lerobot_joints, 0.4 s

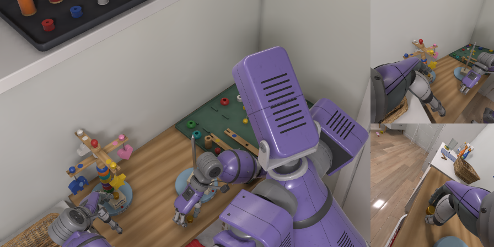R joints 46 11 -49 117 -143 85 168, 346 95 18, 0 0 -100, 26 97 0, 34, tips 15 22 124, 23 71 125, 6 72 125, -10 40 66. L joints 104 86 -68 98 127 -73 -9, 423 323 267, -25 -43 -87, -87 50 0, 96, tips 15 12 123, 21 -106 124, 4 -106 125, -13 -107 122. Torso joints 458. Base. Camera -219 680 1344, 47 -50 -72, -77 -63 -6
{"right_j1.pos": 46.2, "right_j2.pos": 11.1, "right_j3.pos": -49.5, "right_j4.pos": 116.6, "right_j5.pos": -142.7, "right_j6.pos": 84.9, "right_j7.pos": 168.2, "right_grip.pos": 36, "right_thumb_x.pos": 14.8, "right_thumb_y.pos": 22.3, "right_thumb_z.pos": 124.3, "right_index_x.pos": 23.4, "right_index_y.pos": 71.2, "right_index_z.pos": 125.1, "right_middle_x.pos": 6.1, "right_middle_y.pos": 72.3, "right_middle_z.pos": 125.1, "right_ring_x.pos": -9.8, "right_ring_y.pos": 40.0, "right_ring_z.pos": 65.6, "left_j1.pos": 103.5, "left_j2.pos": 85.9, "left_j3.pos": -68.3, "left_j4.pos": 98.3, "left_j5.pos": 127.2, "left_j6.pos": -72.9, "left_j7.pos": -9.1, "left_grip.pos": 100, "left_thumb_x.pos": 15.1, "left_thumb_y.pos": 12.0, "left_thumb_z.pos": 123.1, "left_index_x.pos": 21.1, "left_index_y.pos": -105.7, "left_index_z.pos": 124.2, "left_middle_x.pos": 4.0, "left_middle_y.pos": -106.2, "left_middle_z.pos": 125.3, "left_ring_x.pos": -12.5, "left_ring_y.pos": -106.9, "left_ring_z.pos": 121.5, "t1.pos": 457.8, "forward.pos": 0.0, "left.pos": 0.0, "turn_left.pos": 0.0}

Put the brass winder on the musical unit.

{"right_j1.pos": 46.2, "right_j2.pos": 11.1, "right_j3.pos": -49.4, "right_j4.pos": 116.6, "right_j5.pos": -142.7, "right_j6.pos": 84.9, "right_j7.pos": 168.2, "right_grip.pos": 24, "right_thumb_x.pos": 14.9, "right_thumb_y.pos": 28.2, "right_thumb_z.pos": 124.3, "right_index_x.pos": 23.4, "right_index_y.pos": 65.4, "right_index_z.pos": 125.1, "right_middle_x.pos": 6.4, "right_middle_y.pos": 64.7, "right_middle_z.pos": 125.2, "right_ring_x.pos": -9.9, "right_ring_y.pos": 40.6, "right_ring_z.pos": 65.0, "left_j1.pos": 103.5, "left_j2.pos": 85.9, "left_j3.pos": -68.4, "left_j4.pos": 98.3, "left_j5.pos": 127.2, "left_j6.pos": -72.9, "left_j7.pos": -9.1, "left_grip.pos": 100, "left_thumb_x.pos": 15.1, "left_thumb_y.pos": 12.0, "left_thumb_z.pos": 123.1, "left_index_x.pos": 21.1, "left_index_y.pos": -105.7, "left_index_z.pos": 124.2, "left_middle_x.pos": 4.0, "left_middle_y.pos": -106.2, "left_middle_z.pos": 125.3, "left_ring_x.pos": -12.5, "left_ring_y.pos": -106.9, "left_ring_z.pos": 121.5, "t1.pos": 457.7, "forward.pos": -0.1, "left.pos": 0.0, "turn_left.pos": 0.0}
